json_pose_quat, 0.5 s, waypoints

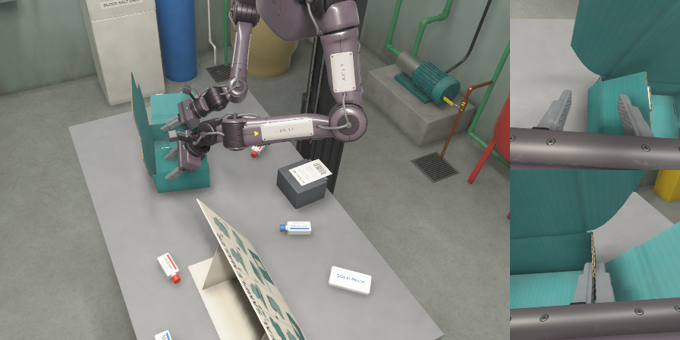R 442 -123 61, 87 -13 -47, -15 -99 0, 2. L 485 146 133, 56 -33 -76, -23 -94 24, 59. Base. Camera 651 1155 1118, -28 -65 -70, -93 37 3
{"right": {"position": [0.442, -0.123, 0.061], "rotation": [0.038, 0.854, -0.067, 0.515], "gripper": 0.002}, "left": {"position": [0.485, 0.146, 0.133], "rotation": [0.153, 0.936, -0.075, 0.309], "gripper": 0.059}, "base": [0.000, 0.000, 0.000]}

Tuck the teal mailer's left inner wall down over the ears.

{"right": {"position": [0.442, -0.122, 0.059], "rotation": [0.040, 0.853, -0.065, 0.517], "gripper": 0.000}, "left": {"position": [0.467, 0.099, 0.083], "rotation": [0.123, 0.957, -0.079, 0.253], "gripper": 0.055}}
